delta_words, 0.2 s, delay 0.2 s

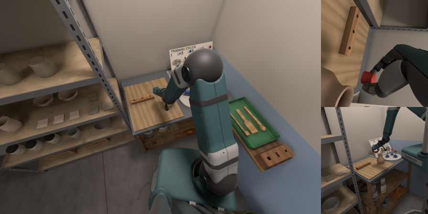R 8 687 562, 31 70 65, -90 0 43, 14, tips 15 25 124, 15 63 126, 7 45 63. Camera 869, 0 85 53, 100 0 0

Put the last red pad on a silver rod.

R right 100 up 9 away 43 cw 10 close 14t501508499i501491498m500500500
